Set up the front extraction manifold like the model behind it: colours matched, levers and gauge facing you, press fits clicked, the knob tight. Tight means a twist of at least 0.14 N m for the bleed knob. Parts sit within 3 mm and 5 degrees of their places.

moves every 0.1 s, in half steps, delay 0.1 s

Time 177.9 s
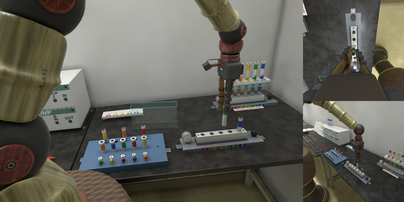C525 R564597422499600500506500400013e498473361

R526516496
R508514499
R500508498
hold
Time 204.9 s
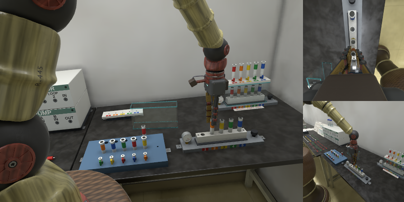C525 R549611421500600500507500400014e493473363

R497502496
hold
hold
hold
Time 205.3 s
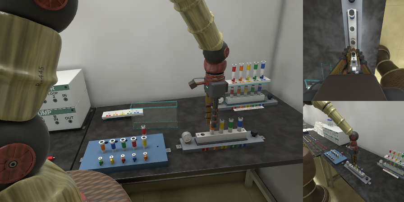C525 R548611420500600500507500400023e493473363

hold
R500496498
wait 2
R498480498
R498462498
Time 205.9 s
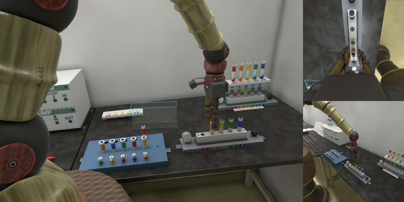C525 R548610420500600500507500400026e493473363

R491446497
R479444497
R454460504
R428482508500502500504
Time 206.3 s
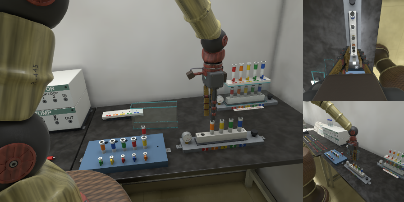C525 R544600421500600500507500400026e487466360

R406498510
R395500512
R391500513
R390500511
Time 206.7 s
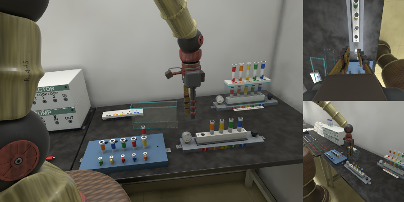C525 R522601424501600500506500400030e476461360

R392502510
R390504511
R391502513
R393500512
